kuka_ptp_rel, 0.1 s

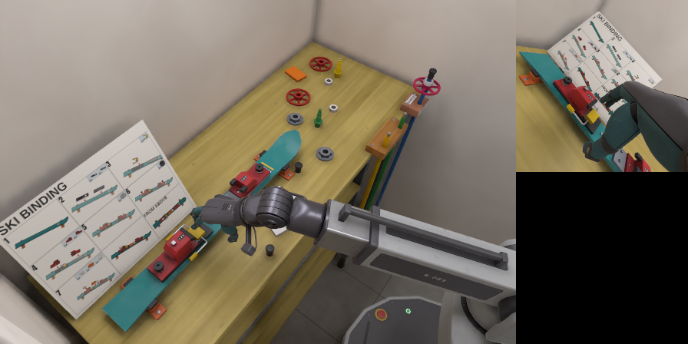R joints -8 102 70 -9 -53 9, 733 80 136, 20 -4 -98, 98 1 20, 79, tips 15 0 122, 24 94 122, 6 95 123, -9 32 78, -18 32 70. Torso joints 550. Base. Camera 456 515 1019, 21 -58 -79, -94 -35 0

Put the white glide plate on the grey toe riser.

PTP_REL {A1 1.67, A2 -0.09, A3 -10.1, A4 3.95, A5 -0.29, A6 -6.75}
GRIP(79.0)
